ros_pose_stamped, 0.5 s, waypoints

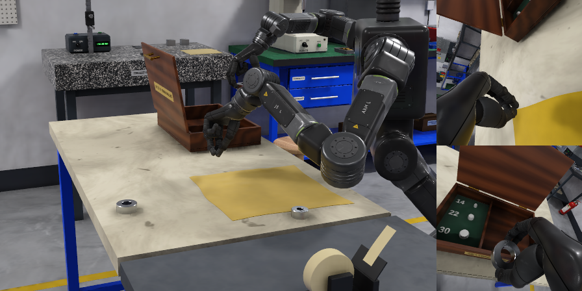R 423 -217 157, -4 17 -99, 97 24 0, 48, tips 15 14 124, 24 77 125, 6 77 125, -10 43 56, -22 42 51. L 445 252 67, 22 26 -94, -76 65 0, 0, tips 15 -42 124, 24 -51 126, 6 -50 125, -10 -41 61, -21 -40 55. Base. Camera 227 1769 535, 14 -95 -28, -99 -14 0
right_pose: {position: {x: 0.4230, y: -0.2166, z: 0.1570}, orientation: {x: -0.612, y: -0.786, z: -0.053, w: 0.068}}
right_gripper: {position: 0.0484}
right_thumb: {thumb_x: 0.0153, thumb_y: 0.0136, thumb_z: 0.1244}
right_index: {index_x: 0.0237, index_y: 0.0765, index_z: 0.1252}
right_middle: {middle_x: 0.0059, middle_y: 0.0774, middle_z: 0.1249}
right_ring: {ring_x: -0.0103, ring_y: 0.0430, ring_z: 0.0557}
right_little: {little_x: -0.0219, little_y: 0.0417, little_z: 0.0510}
left_pose: {position: {x: 0.4452, y: 0.2522, z: 0.0669}, orientation: {x: -0.409, y: 0.895, z: 0.073, w: 0.159}}
left_gripper: {position: 0.0000}
left_thumb: {thumb_x: 0.0151, thumb_y: -0.0421, thumb_z: 0.1239}
left_index: {index_x: 0.0236, index_y: -0.0506, index_z: 0.1255}
left_middle: {middle_x: 0.0059, middle_y: -0.0501, middle_z: 0.1249}
left_ring: {ring_x: -0.0103, ring_y: -0.0411, ring_z: 0.0605}
left_little: {little_x: -0.0212, little_y: -0.0400, little_z: 0.0550}
base: {forward: 0.0000, left: 0.0000, turn_left: 0.000}

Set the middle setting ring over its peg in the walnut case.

right_pose: {position: {x: 0.4329, y: -0.1837, z: 0.1479}, orientation: {x: -0.507, y: -0.858, z: -0.044, w: 0.075}}
right_gripper: {position: 0.0333}
right_thumb: {thumb_x: 0.0175, thumb_y: 0.0438, thumb_z: 0.1176}
right_index: {index_x: 0.0220, index_y: 0.0611, index_z: 0.1222}
right_middle: {middle_x: 0.0065, middle_y: 0.0626, middle_z: 0.1209}
right_ring: {ring_x: -0.0106, ring_y: 0.0425, ring_z: 0.0559}
right_little: {little_x: -0.0215, little_y: 0.0416, little_z: 0.0511}
left_pose: {position: {x: 0.4839, y: 0.3135, z: 0.0662}, orientation: {x: -0.498, y: 0.856, z: 0.076, w: 0.116}}
left_gripper: {position: 0.0649}
left_thumb: {thumb_x: 0.0150, thumb_y: -0.0038, thumb_z: 0.1244}
left_index: {index_x: 0.0240, index_y: -0.0867, index_z: 0.1261}
left_middle: {middle_x: 0.0061, middle_y: -0.0915, middle_z: 0.1254}
left_ring: {ring_x: -0.0103, ring_y: -0.0390, ring_z: 0.0649}
left_little: {little_x: -0.0212, little_y: -0.0400, little_z: 0.0580}
